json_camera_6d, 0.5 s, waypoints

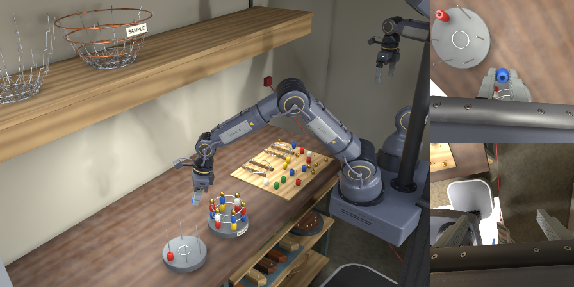R 748 -294 1732, 5 87 48, 73 -36 59, 110. L -69 198 1378, -19 87 45, -12 -48 87, 20. Base. Camera 993, -4 -87 -48
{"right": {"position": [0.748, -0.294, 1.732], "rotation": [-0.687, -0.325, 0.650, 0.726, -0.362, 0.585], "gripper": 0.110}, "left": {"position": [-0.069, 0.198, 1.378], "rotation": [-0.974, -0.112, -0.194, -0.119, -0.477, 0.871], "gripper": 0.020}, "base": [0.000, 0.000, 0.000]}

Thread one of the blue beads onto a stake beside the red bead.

{"right": {"position": [0.748, -0.294, 1.731], "rotation": [-0.686, -0.324, 0.651, 0.726, -0.362, 0.585], "gripper": 0.110}, "left": {"position": [-0.151, 0.251, 1.311], "rotation": [-0.974, -0.121, -0.191, -0.112, -0.476, 0.872], "gripper": 0.010}, "base": [0.000, 0.000, 0.000]}
